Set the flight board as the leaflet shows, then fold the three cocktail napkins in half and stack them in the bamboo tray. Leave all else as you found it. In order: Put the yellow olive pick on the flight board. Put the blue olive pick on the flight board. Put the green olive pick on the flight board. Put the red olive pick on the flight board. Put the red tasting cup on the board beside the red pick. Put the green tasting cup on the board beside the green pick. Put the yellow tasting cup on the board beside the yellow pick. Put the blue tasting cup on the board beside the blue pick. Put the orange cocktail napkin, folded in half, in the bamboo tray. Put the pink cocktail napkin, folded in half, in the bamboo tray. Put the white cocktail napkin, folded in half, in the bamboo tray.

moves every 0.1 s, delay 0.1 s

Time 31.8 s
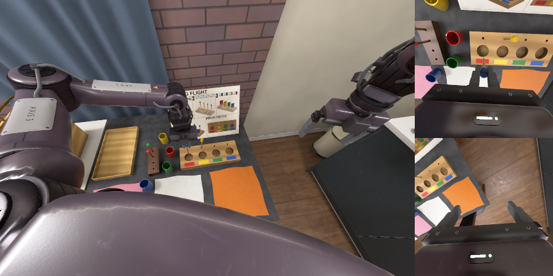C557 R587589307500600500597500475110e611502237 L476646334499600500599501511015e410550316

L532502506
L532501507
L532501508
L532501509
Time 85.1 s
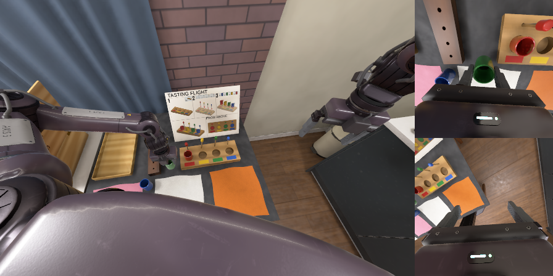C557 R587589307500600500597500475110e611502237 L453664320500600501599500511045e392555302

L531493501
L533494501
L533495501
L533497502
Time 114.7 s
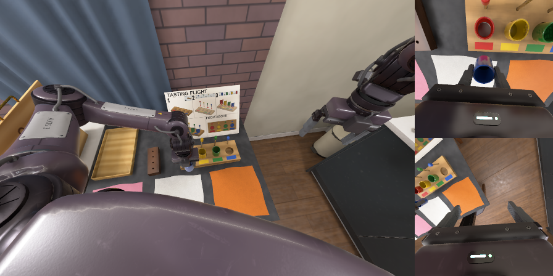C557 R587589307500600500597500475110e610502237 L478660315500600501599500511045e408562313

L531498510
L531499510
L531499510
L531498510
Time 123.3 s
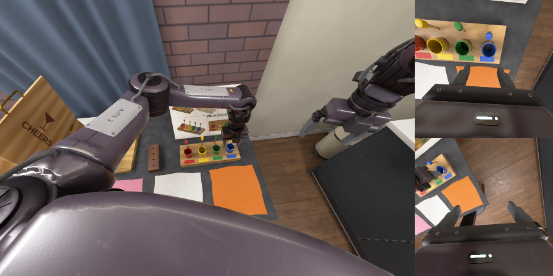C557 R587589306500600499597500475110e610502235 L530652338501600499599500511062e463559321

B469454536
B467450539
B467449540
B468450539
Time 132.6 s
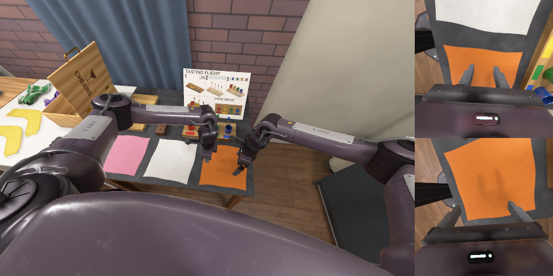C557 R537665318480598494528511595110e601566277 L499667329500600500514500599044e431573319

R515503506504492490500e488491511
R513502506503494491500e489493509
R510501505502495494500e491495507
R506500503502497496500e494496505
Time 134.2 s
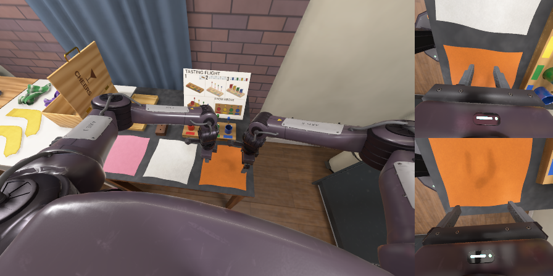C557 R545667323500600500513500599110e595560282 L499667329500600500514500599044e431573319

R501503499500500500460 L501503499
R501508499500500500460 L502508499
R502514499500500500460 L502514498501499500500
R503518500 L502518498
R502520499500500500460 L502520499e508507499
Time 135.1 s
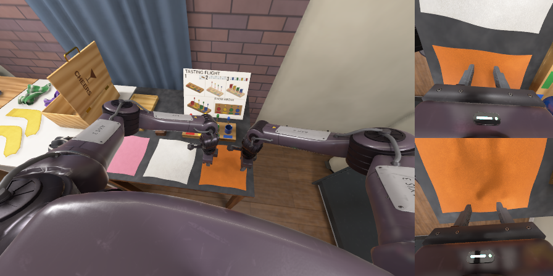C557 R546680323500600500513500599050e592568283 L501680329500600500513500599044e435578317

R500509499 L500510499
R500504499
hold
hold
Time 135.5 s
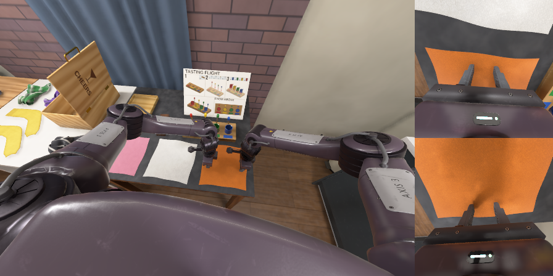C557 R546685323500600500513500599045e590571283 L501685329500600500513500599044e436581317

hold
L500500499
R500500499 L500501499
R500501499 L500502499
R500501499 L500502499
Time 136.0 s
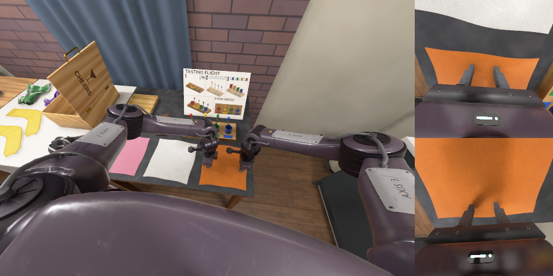C557 R546686323500600500513500599045e590571283 L501686329500600500513500599044e437581317

L500502499
R500500499 L499502499
R500501499 L499502499
L499502499
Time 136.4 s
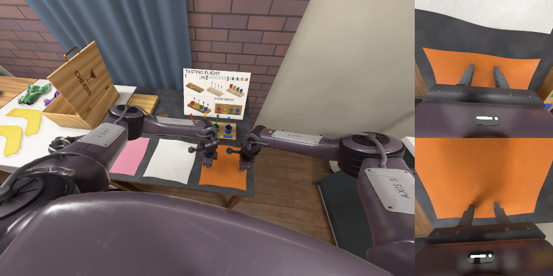C557 R546686323500600500513500599045e590571283 L501687329500600501513499599044e437581316

hold
R500500499
R500501499
R500501499
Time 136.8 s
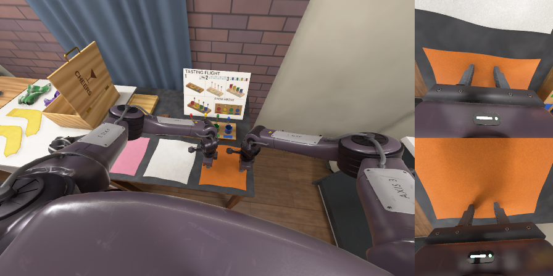C557 R547687323500600500513500599045e590572283 L501687329500600500513500599044e437581317

hold
hold
R500500499
R499501499
hold
hold
R500502499
hold
hold
R500501499
L499503499
hold
L499502499
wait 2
R499502499500500500497 L499502499500500500497
hold
R500501499
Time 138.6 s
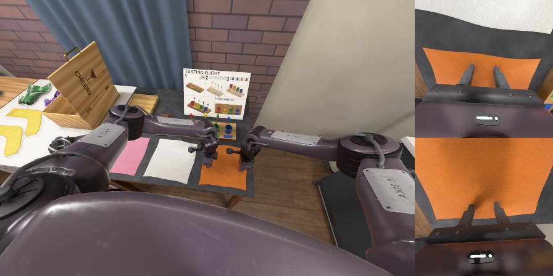C557 R547687323500600500513500599045e590572283 L501687329500600500513500599044e437581317

hold
R500502499500500500497
L499503499500500500497
R500502499500500500497 L499502499
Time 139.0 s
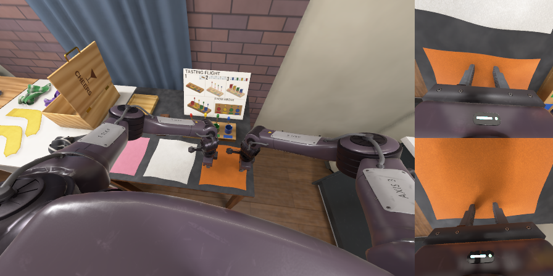C557 R547687323500600500513500599041e590572283 L501687329500600500513500599042e437581317

L499502499500500500497
R500501499500500500497
L499502499500500500497
R500502499500500500497
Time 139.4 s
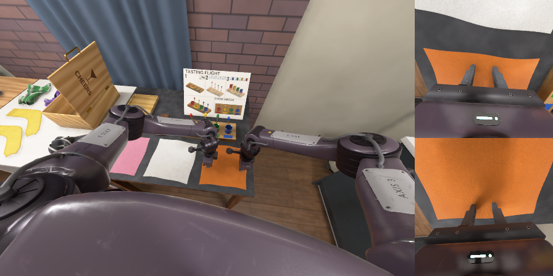C557 R547687323500600500513500599036e590572283 L501687329500600500513500599039e437581317

L499503499500500500497
R500502499500500500497 L499502499
L499502499500500500497
R500502499500500500497
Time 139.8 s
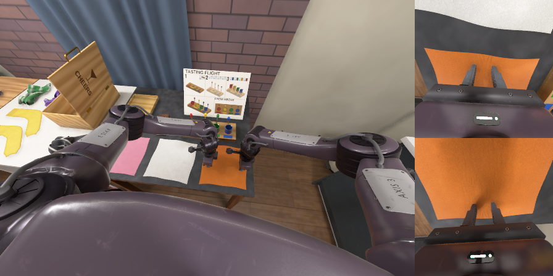C557 R547687323500600500513500599032e589572283 L501687329500600500513500599035e437581317

L499503499501499500497
R500502498500500500497
L499502499500500500497
R500502499500500500497
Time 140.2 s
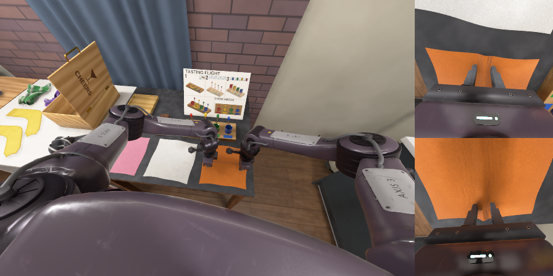C557 R547687323500600500513500599028e589572283 L501687329500600501512499599031e437582317

L499502500500500500497
R500502499500500500497
L499502500501500500497
R500502499500501500497
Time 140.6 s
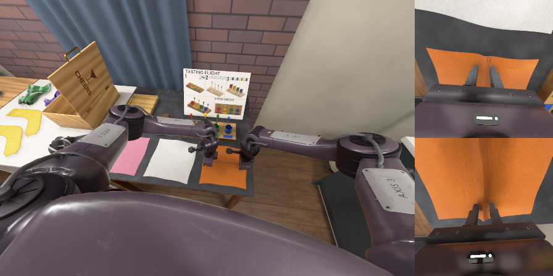C557 R546687323500600500513500599025e589572283 L501687329500600500513500599026e437582317

L499503499500500500497
R500501499500500500497
R500502499 L499502500500500500497
R500502499500500500497
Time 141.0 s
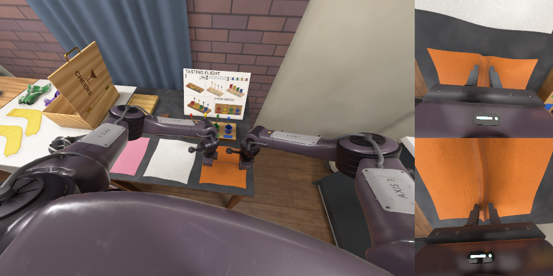C557 R546687323500600500513500599020e589572283 L501687329500600500513500599023e437582317

L499503500500500500497
R500502499500500500497
L499503499501499500497
R500502499500500500497 L499502499
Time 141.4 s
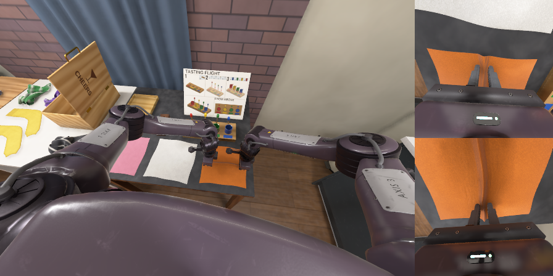C557 R546687323500600500513500599016e589572283 L501687329500600500513500599019e437582317

L499502499500500500497
R500502499500500500497 L499503499
L499503500500500500497
R500502499500500500497
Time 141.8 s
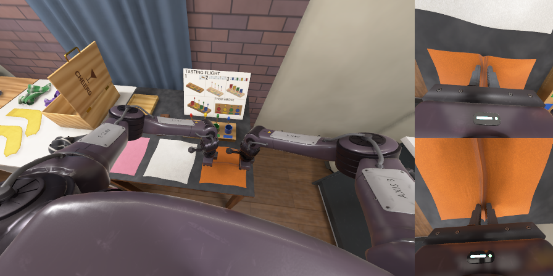C557 R546687323501600500513500599012e589572283 L501687329500600500513500599015e437582317

L499503499500500500497
R501502499500500500497 L499502499
L499502499500500500497
R501502499500500500497 L499503499
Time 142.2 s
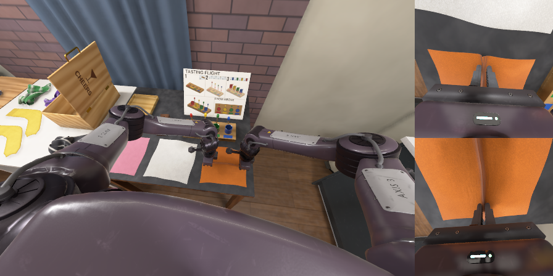C557 R546687323500600500513500599005e589572283 L501687329500600500513500599011e437582317

L499503499500500500497
hold
hold
R500503499 L499502499
R500503499500500500507 L499503499500500500497
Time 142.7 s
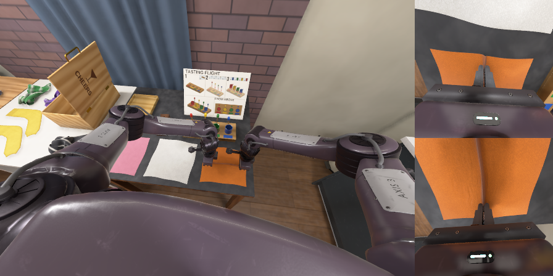C557 R546687323500600500513500599002e589572283 L501687329500600500513500599002e437582317

hold
R501502499
L499502499500500500507
hold
L499503499
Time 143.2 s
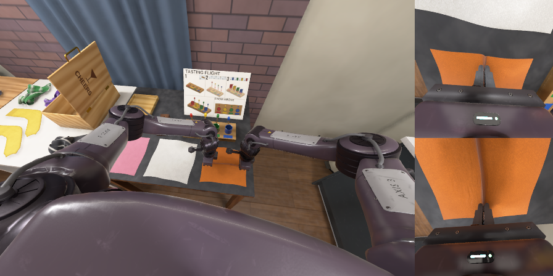C557 R546687323500600500513500599002e589572283 L501687329500600500513500599002e437582317

R501503499
hold
L499502499
R501502499
L499503499
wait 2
R501503499
hold
L499502499
hold
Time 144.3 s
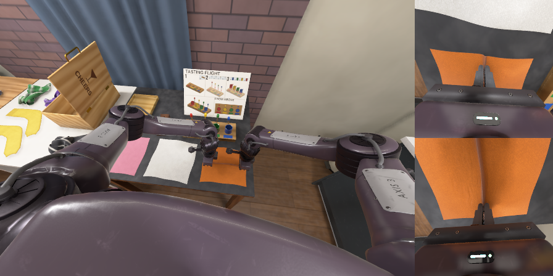C557 R546687323500600500513500599002e589572283 L501687329500600500513500599002e437582317

R501502499 L499503499
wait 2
R501502499500500500504 L499503499500500500504
L499502499
R500499499 L499500499
R500495499 L499496499
R500489500 L499489499
R500483499501500500500 L500483499
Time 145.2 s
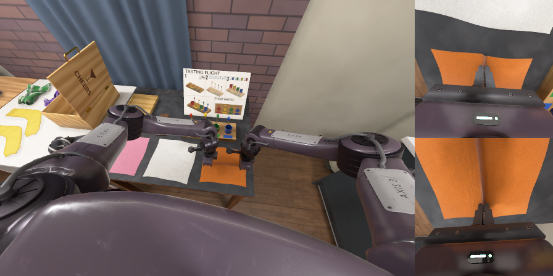C557 R546686323500600500513500599002e590572282 L501686329500600500513500599002e436581316

R500478498 L500479498
R501476499 L500476498
R500476499 L499475499
R500475499 L500475500
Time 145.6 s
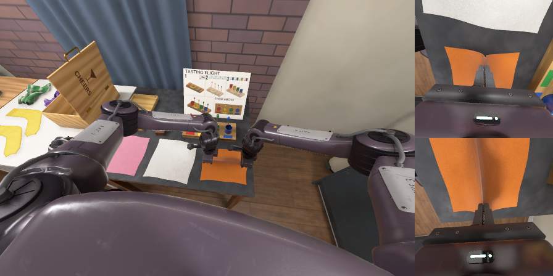C557 R546676323500600501513499599002e593567282 L501676329500600501513499599002e434578318

R500476499 L500476499
R500476499 L500475499e500483506
R499475499e502485501 L499476499e502477508
R500475499 L500475499e502476507
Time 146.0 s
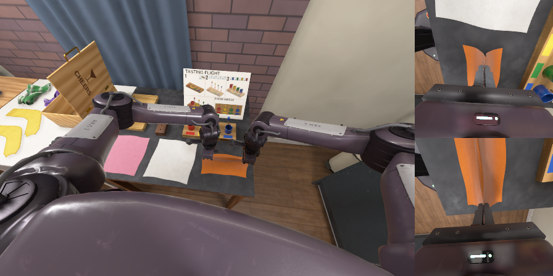C557 R546665323500600501513499599002e597562281 L501665329500600501513499599002e432572319

R500476499 L500475499e502476506
R500476499 L500476499e502477505
R499475499 L500476499e501477504
R499475499 L500476499e503475504
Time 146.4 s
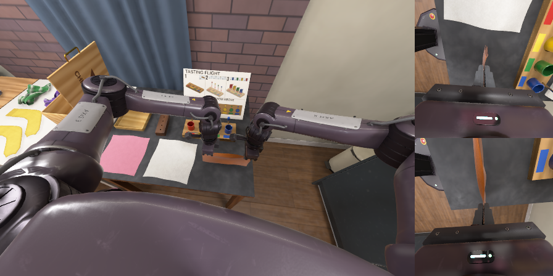C557 R546655323500600500513499599002e598555281 L501655329500600500513500599002e432561322

R500479498 L500478499e504475503
R500482498 L500482498e504479502
R500487499 L500487499e503484501
R499492499 L499491499e502489500
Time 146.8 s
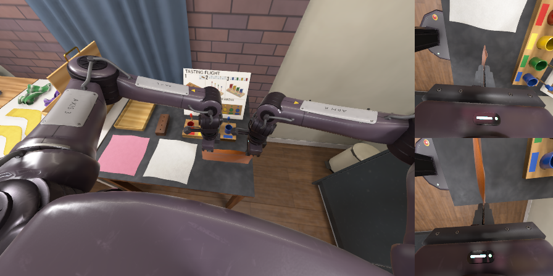C557 R546645323500600501513499599002e600550280 L501646329500600501513499599002e433550323

R499495500 L500495499e501494501
R500498499
hold
hold
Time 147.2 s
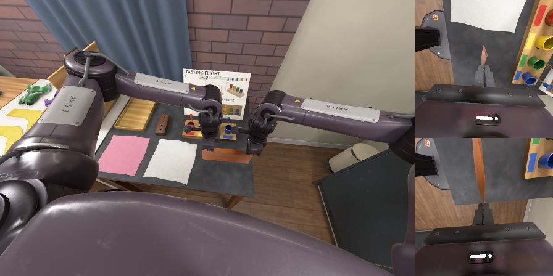C557 R546645323500600500513500599002e600549280 L501645329500600500513500599002e433548323

hold
hold
hold
B502503504
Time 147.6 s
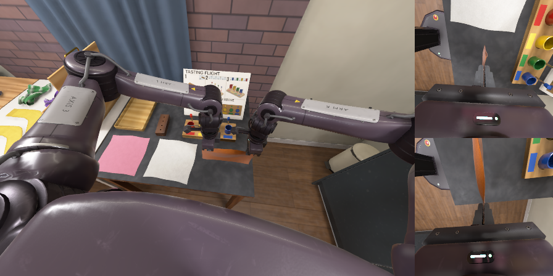C557 R546645323500600500513500599002e600550280 L501645329500600500513500599002e433548323

B507512514
B515524527
B521536539
B526544549
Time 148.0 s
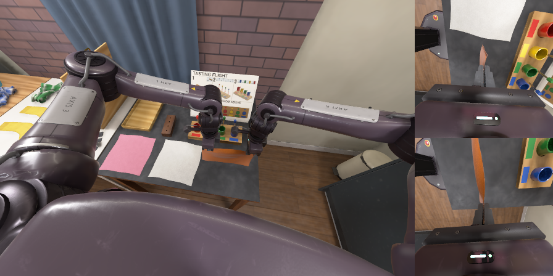C556 R545645324499600501513499599002e600550279 L500644330499600501513499599002e433548325

B528550555
B529552557
B528551556
B526546551
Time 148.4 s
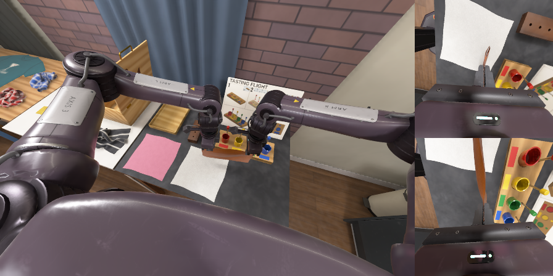C557 R546645322500600500513500599002e604549274 L501645328500600500513500599002e438548320

B522538543
B516528533
B510518521
B505507509
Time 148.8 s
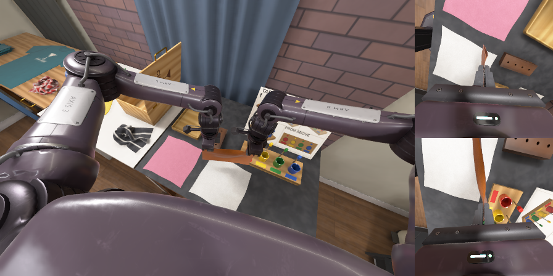C557 R547645322501600500513500599002e603549276 L502645328501600500513500599002e437548321

B506502508
B513504517
B522510530
B530514541
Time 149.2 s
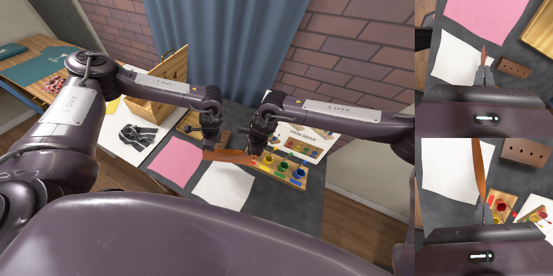C556 R546644324499600501513499599002e600550280 L501644330499600501513499599002e433548326

B536518549
B540520555
B541520557
B540519556
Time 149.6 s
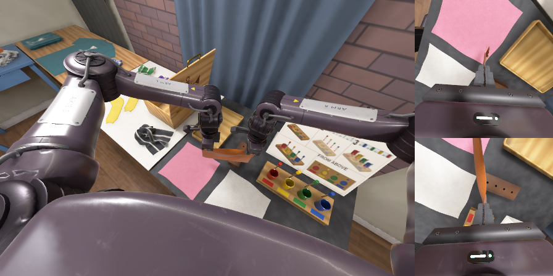C557 R546645323500600500513500599002e601550274 L501645329500600500513500599002e436548321

B537518553
B533516547
B527514539
B521510529
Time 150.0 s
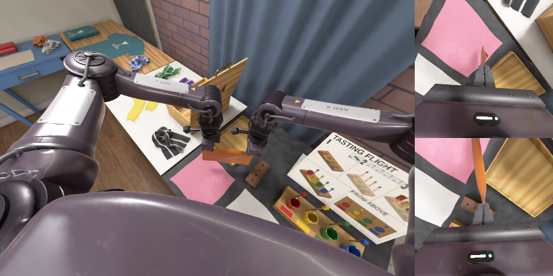C557 R546645322500600500513500599002e601549276 L501645328500600500513500599002e435548322

B513506518
hold
hold
hold
